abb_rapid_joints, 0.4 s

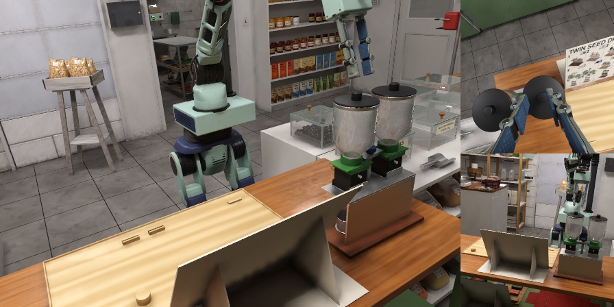R joints 14 35 41 58 -29 75 23, 681 72 468, 35 -1 -94, -3 -100 0, 35. Torso joints 438. Base. Camera 1256 -618 647, -80 45 -41, 52 85 -8
MoveAbsJ [13.5,34.6,40.7,57.9,-29.5,75.4,22.5], vmax, fine, tool0;
g_MoveTo 35.3;
Set_torso [437.7];
Set_base [0.0,0.0,0.0];

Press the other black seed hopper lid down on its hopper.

MoveAbsJ [15.5,34.0,40.2,62.7,-29.0,71.4,22.5], vmax, fine, tool0;
Set_base [0.0,0.1,0.0];
